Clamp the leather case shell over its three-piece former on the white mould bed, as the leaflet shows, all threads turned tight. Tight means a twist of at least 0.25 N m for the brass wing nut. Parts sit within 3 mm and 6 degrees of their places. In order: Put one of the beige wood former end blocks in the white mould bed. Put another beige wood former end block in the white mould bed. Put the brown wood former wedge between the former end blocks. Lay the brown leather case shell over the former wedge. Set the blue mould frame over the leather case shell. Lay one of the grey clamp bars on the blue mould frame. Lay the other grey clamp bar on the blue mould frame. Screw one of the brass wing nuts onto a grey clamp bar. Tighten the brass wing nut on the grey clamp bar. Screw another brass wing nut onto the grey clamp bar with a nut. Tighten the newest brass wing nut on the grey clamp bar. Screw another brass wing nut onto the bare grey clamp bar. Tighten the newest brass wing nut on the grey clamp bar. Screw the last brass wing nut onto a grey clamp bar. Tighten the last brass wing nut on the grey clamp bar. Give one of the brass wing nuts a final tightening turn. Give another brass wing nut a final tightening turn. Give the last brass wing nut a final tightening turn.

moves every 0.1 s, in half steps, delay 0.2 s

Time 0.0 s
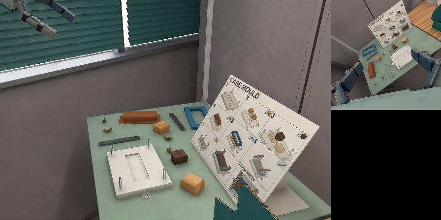C525 R426523450577564506495515401138e360455362

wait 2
Re510500499
hold
Re518502498
hold
R501502502e520502497
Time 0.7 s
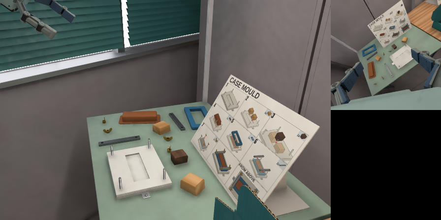C525 R426523450577564505495515401138e363455362

Re525502498
Re525502498
Re525504498
Re525504498
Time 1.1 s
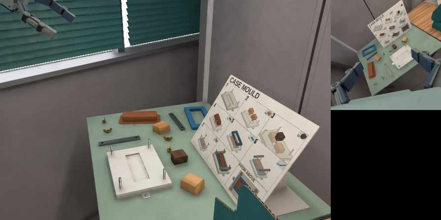C525 R426523451577564506495515401138e366455361

Re527504499
R507506496500500500460e530504496
R526518485500500500460e526506489
R545530472500500500460e521506480
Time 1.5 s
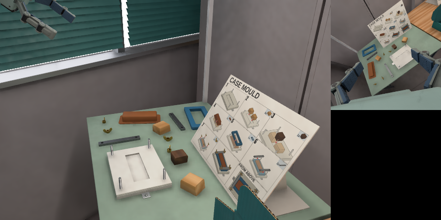C525 R426523450577564506495515401138e374456361

R560540465500500500460e521508474
R569546460500500500460
R574548456500500500472
R573548454
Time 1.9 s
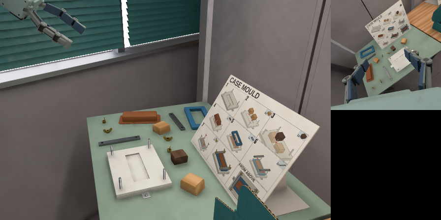C525 R435529445577564506495515401102e377458357

R577550453e513506483
R577550454e513504489
R576550455e506502500
R574552456e504500511
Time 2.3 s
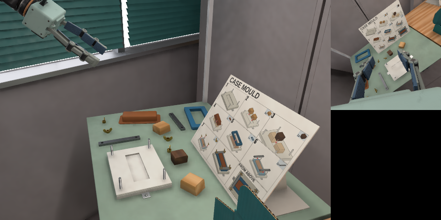C525 R451539435577564505495515401074e379459353

R572554458e512500517
R574558462501500502500e539510510
R571562467501502502500e573526496
R571568472499506503500e600544489
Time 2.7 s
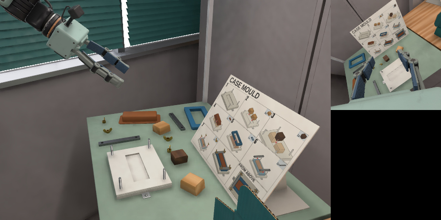C525 R468551426577564505495515401074e381459355

R567574479496516508500
R561582486495524510500
R558588491496528512500
R552586493496528512500e607590523
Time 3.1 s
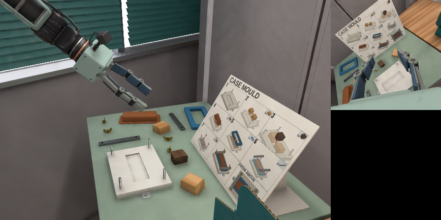C525 R483565419575566500488513402074e401468354

R551586493496528512500e604604515
R551590495498528511500e596612514
R552588497499528511500e583618514
R551588495499528511500e567612523
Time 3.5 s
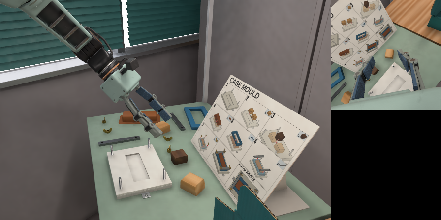C525 R495584417566573483467508406074e425487358

R551588495500528513500e548596536
R547584496499526511500
R540574495501522508500
R532562495503516508500
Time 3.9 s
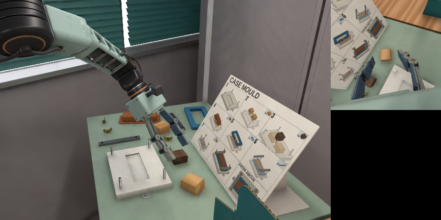C525 R506604416553579469447503415074e440511364

R526548495501508504500
R516532497502502499500
R506514498
R502502499
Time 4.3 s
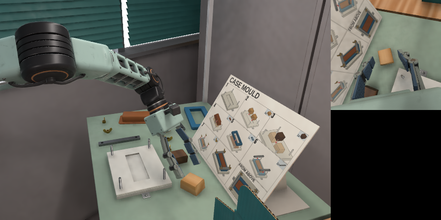C525 R514619415544582463436499423074e444525371

R501498502500500500500
R500500500
R500500500
R504508499
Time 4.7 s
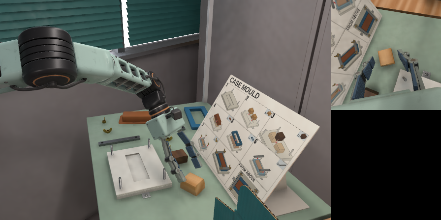C525 R515620415544582463436500423074e445525371

R508526497
R511538494
R509538495
R507528496
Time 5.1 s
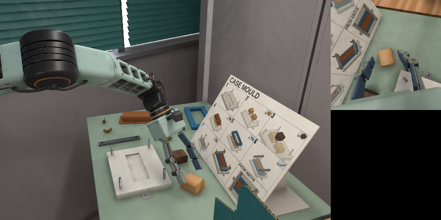C525 R515622414544582463436500423074e445527372

R504514499501502497500
hold
R498498501500500500500
R500498500
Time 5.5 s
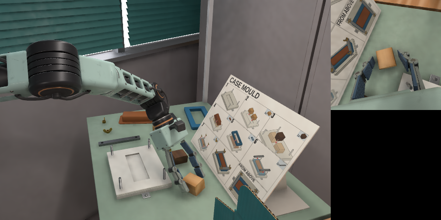C525 R517628413544582463435500424074e446531372

hold
R500500500500500500460
R500500500500500500460
R500500500500500500460
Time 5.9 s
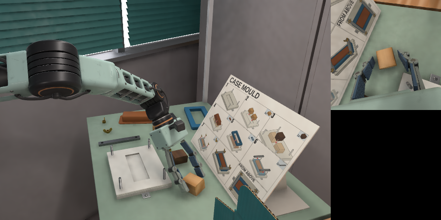C525 R517628414544582463435500424074e446531372

R500500500500500500460
R500500500500500500490
R500500500500500500490
R500492500500500500490
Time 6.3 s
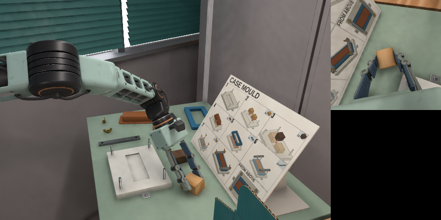C525 R517628414544582463435500424049e446531372

R498468501
R490444495
R470434485500504500500
R447438476500508500500
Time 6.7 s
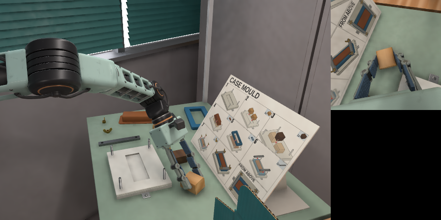C525 R517625414544582463435500424049e445529372

R430452467498510501500
R417466461499510503500
R410478459499510503500
R409484457499512503500
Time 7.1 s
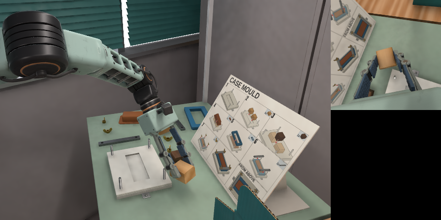C525 R504612408543581461432501427049e441514362

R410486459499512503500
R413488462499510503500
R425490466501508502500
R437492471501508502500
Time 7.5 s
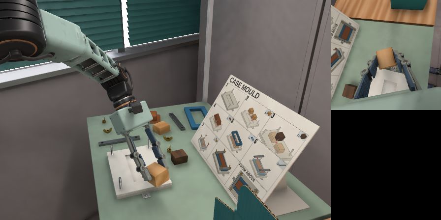C525 R487608400540582459428501431049e438507356

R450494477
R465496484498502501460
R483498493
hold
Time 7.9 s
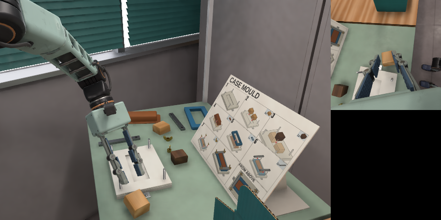C525 R472606393539582457425501434039e434501351

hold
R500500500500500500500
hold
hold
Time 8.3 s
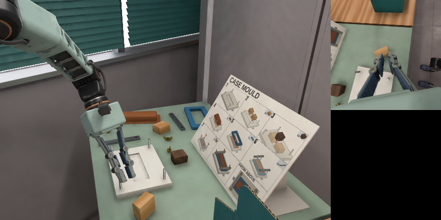C525 R471606393538581457425501434008e433501351

R504494499505492496540
R505486496510484492540
R508480493513478489540
R511476494513472489540
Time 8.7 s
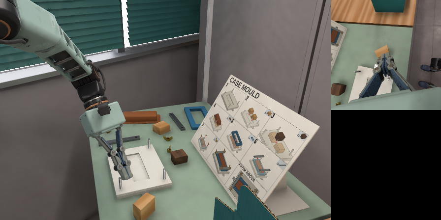C525 R471605393542582460427504431002e431499347

R511474494513470489540
R513472494513468489540
R513470494509466489531
R510470492507466489500
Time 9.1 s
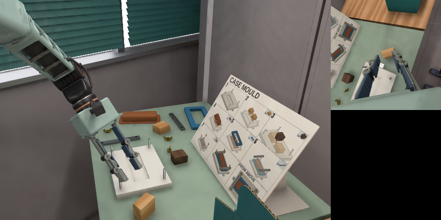C525 R473601391554581476441515420047e424493338

R508470493505466490500
R510468492505464490500
R509468490501464491500
R508468491499464490500
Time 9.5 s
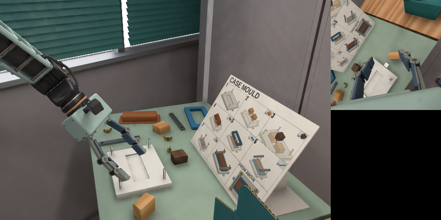C525 R475594390563577495465523409078e413488325

R504466492497466491500
R501466491493466492500
R501466491491466492500
R499466490490466495500
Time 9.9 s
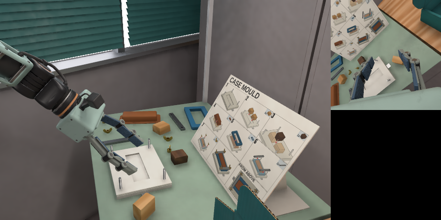C525 R477586388567573514495523403078e396483315

R496466489486466496500
R492466490484468495500
R487468494484468495500
R485472493482470498500
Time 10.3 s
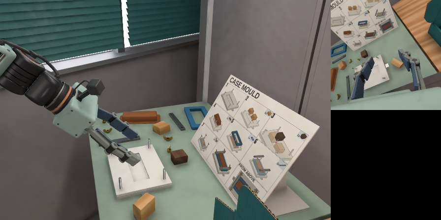C525 R476579385565572524521513403078e382472320

R482472491480472498500
R479474494478472497500
R477476495476474498500
R475482494477476500500
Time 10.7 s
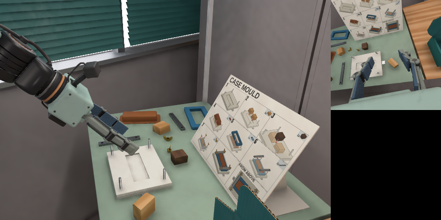C525 R473573384562574528540501408078e373462335

R474492498475476500500
R472504499473476501500
R479518501473476501500
R489528504473478503500
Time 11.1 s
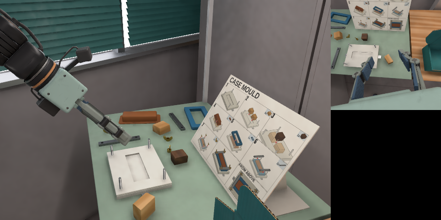C525 R467570383556579524559483421078e362455359

R497530510472478503500
R503530508471478502500e522504588
R504530507471480502500
R504530507471480502500
